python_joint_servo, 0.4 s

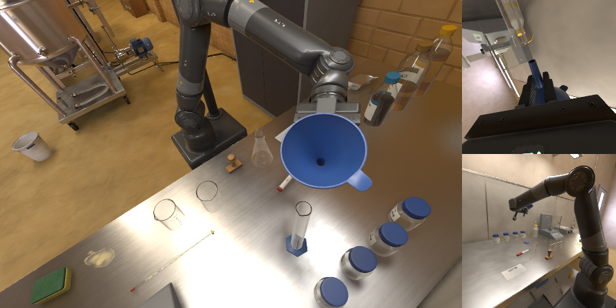R joints -55 18 -38 97 -73 62 113, 672 48 329, 60 -76 -24, 80 60 11, 18. Camera 796 -159 652, -60 23 -76, 55 82 -18
arm.servo_j([-0.959, 0.320, -0.669, 1.692, -1.276, 1.090, 1.979])
arm.gripper.move(0.018)

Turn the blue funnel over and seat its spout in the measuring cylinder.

arm.servo_j([-0.952, 0.406, -0.763, 1.778, -1.585, 1.102, 2.172])
arm.gripper.move(0.013)
